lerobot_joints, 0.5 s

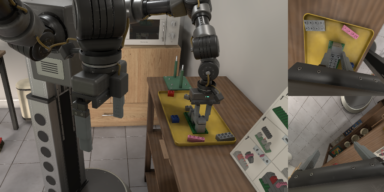R joints -20 133 22 110 -70 36 132, 428 -468 322, 0 0 -100, 0 100 0, 110. L joints 104 2 -126 87 -55 16 -67, 546 70 69, 0 0 -100, -88 -47 -1, 31. Torso joints 731. Base. Camera 646 -823 603, -32 83 -46, 92 38 4
{"right_j1.pos": -19.8, "right_j2.pos": 133.4, "right_j3.pos": 21.7, "right_j4.pos": 109.5, "right_j5.pos": -70.1, "right_j6.pos": 36.0, "right_j7.pos": 132.1, "right_grip.pos": 100, "left_j1.pos": 104.1, "left_j2.pos": 2.3, "left_j3.pos": -126.3, "left_j4.pos": 86.8, "left_j5.pos": -55.2, "left_j6.pos": 15.7, "left_j7.pos": -67.1, "left_grip.pos": 28, "t1.pos": 730.7, "forward.pos": 0.0, "left.pos": 0.0, "turn_left.pos": 0.0}

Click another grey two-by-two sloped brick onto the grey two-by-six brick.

{"right_j1.pos": -19.8, "right_j2.pos": 133.5, "right_j3.pos": 21.7, "right_j4.pos": 109.4, "right_j5.pos": -70.2, "right_j6.pos": 36.1, "right_j7.pos": 132.0, "right_grip.pos": 100, "left_j1.pos": 103.9, "left_j2.pos": 2.3, "left_j3.pos": -126.2, "left_j4.pos": 86.4, "left_j5.pos": -55.3, "left_j6.pos": 16.1, "left_j7.pos": -67.3, "left_grip.pos": 37, "t1.pos": 729.9, "forward.pos": 0.0, "left.pos": 0.0, "turn_left.pos": 0.0}
